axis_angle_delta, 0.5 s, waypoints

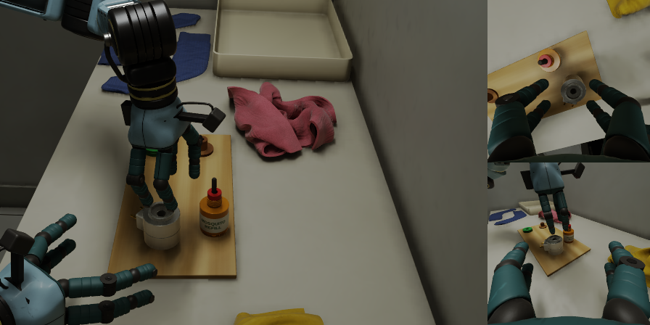R 417 -151 111, 58 79 -20, 81 -59 0, 112, tips 19 -66 131, 19 66 131, -19 66 131, -19 -66 131. L 480 -2 109, 12 -2 -99, -34 -94 -2, 57, tips 19 37 131, 19 -37 131, -19 -37 131, -19 36 131. Camera 561 -605 587, 3 81 -59, 100 0 4

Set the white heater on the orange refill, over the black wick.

right position: 0.0 0.0 0.0; rotation: -0.85 0.49 0.21 0.1; thumb: 0.0 0.0 0.0; index: 0.0 0.0 0.0; middle: 0.0 0.0 0.0; ring: 0.0 0.0 0.0
left position: -1.4 -0.3 -2.4; rotation: 0.20 0.95 -0.25 7.3; gripper: 5.8; thumb: 0.0 0.1 0.0; index: 0.0 0.0 0.0; middle: 0.0 0.0 0.0; ring: 0.0 0.1 0.0
